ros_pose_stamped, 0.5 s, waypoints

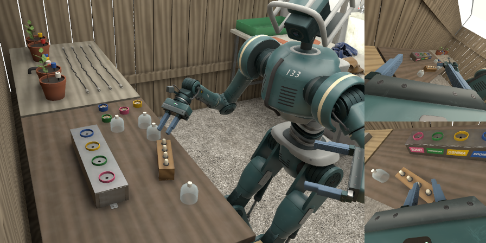R 464 -201 117, 70 37 -61, 46 -89 -1, 32. L 368 434 359, 63 -78 -7, -72 -61 32, 110. Base. Camera 925 881 825, -39 -78 -50, -90 42 4
right_pose: {position: {x: 0.4643, y: -0.2011, z: 0.1168}, orientation: {x: -0.871, y: -0.211, z: -0.430, w: 0.109}}
right_gripper: {position: 0.0324}
left_pose: {position: {x: 0.3678, y: 0.4344, z: 0.3590}, orientation: {x: 0.702, y: -0.205, z: 0.560, w: 0.389}}
left_gripper: {position: 0.1100}
base: {forward: 0.0000, left: 0.0000, turn_left: 0.000}

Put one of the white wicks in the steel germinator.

right_pose: {position: {x: 0.4649, y: -0.2013, z: 0.0772}, orientation: {x: -0.872, y: -0.207, z: -0.430, w: 0.108}}
right_gripper: {position: 0.0230}
left_pose: {position: {x: 0.3678, y: 0.4343, z: 0.3591}, orientation: {x: 0.702, y: -0.205, z: 0.560, w: 0.389}}
base: {forward: 0.0000, left: -0.0001, turn_left: 0.000}
